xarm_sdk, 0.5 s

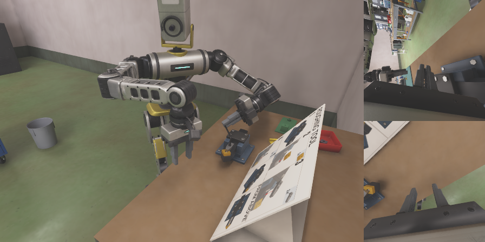R 564 -176 114, 0 1 -100, 24 -97 -1, 40. L 434 60 114, -4 -88 -47, 15 46 -87, 4. Base. Camera 1029 -356 524, -81 31 -49, 36 93 1
right.set_servo_cartesian([564.3, -175.5, 114.1, -179.6, 0.0, 13.8])
right.set_gripper_position(306)
left.set_servo_cartesian([433.9, 60.0, 114.3, -118.4, 6.4, 173.8])
left.set_gripper_position(30)
base.move(0.0, 0.0, 0.0)

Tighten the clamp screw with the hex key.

right.set_servo_cartesian([564.8, -174.8, 114.1, -179.6, 0.0, 13.8])
left.set_servo_cartesian([460.7, 98.3, 113.7, -119.0, 6.9, 151.0])
left.set_gripper_position(0)
base.move(0.1, 0.0, 0.0)
